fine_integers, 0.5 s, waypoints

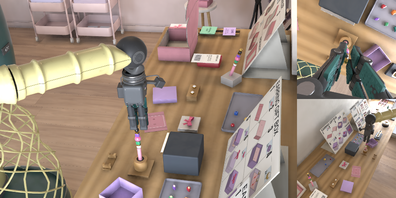R 768 -321 184, 0 -1 -100, 7 -100 1, 12. Camera 1055 -1343 945, -20 82 -54, 98 19 -8
76802,-32142,18398,31318,1031,-1,1154

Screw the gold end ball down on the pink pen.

76771,-32605,18342,30572,-7179,81,1008
